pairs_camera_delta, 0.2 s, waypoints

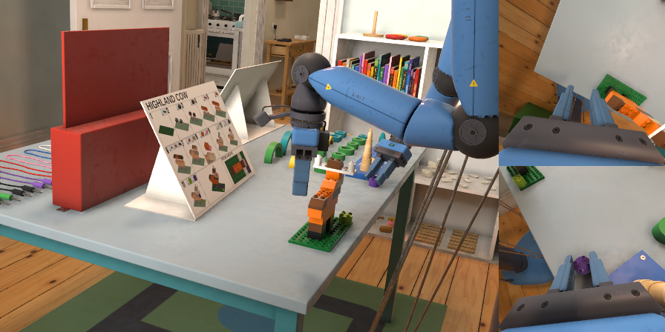R 368 35 1711, -60 76 -23, -61 -27 74, 31. L 100 39 1149, -7 96 28, 9 -28 96, 33. Base. Camera 520, 7 -96 -29

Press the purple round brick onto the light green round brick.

R: position x=+1 y=-12 z=-8 rotation rx=+0.0 ry=+0.1 rz=+0.0 grip=-31 | L: position x=+1 y=+0 z=+0 rotation rx=+0.0 ry=+0.3 rz=+0.1 | base forward=+0 left=+0 turn_left=+0.0
